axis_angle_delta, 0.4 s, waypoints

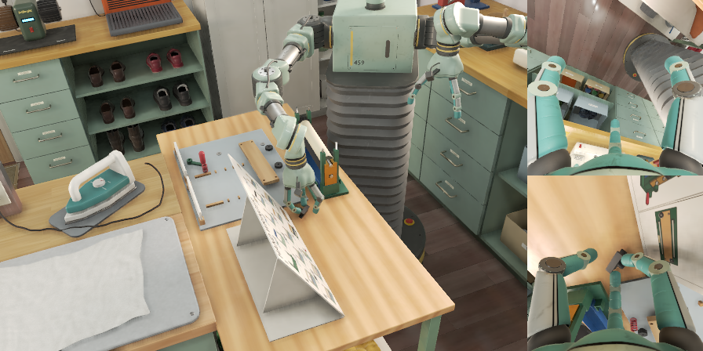R 659 -155 933, 3 10 -99, -33 -94 -11, 34, tips 0 -37 146, 17 10 147, -16 10 146. L 400 211 1154, 0 0 -100, 0 -100 0, 142, tips 0 82 147, 71 -41 147, -71 -41 147. Base. Camera 1751 65 1875, -77 -23 -59, -23 97 -9

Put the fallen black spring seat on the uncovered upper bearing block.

right position: 0.4 1.1 0.2; rotation: -0.38 -0.35 0.85 1.1; gripper: 3.5; thumb: 0.0 -0.1 0.0; index: 0.0 0.0 0.0; middle: 0.0 0.0 0.0
left position: 0.0 -0.1 0.0
base: 0.0 0.0 0.0
